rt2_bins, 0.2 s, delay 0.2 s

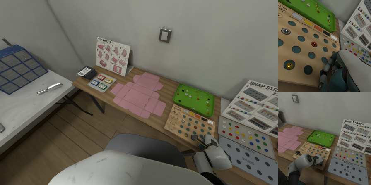R 241 -356 820, 0 1 -100, 83 -56 0, 3, tips 18 33 106, 18 58 108, 7 45 62, -10 42 56, -22 42 51. Base. Camera 65 11 1498, 58 13 -80, 20 -98 0

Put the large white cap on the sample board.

0 141 128 137 128 128 128 221 128 128 127 128 129 128 128 128 132 128 126 131 128 127 131 128 128 128
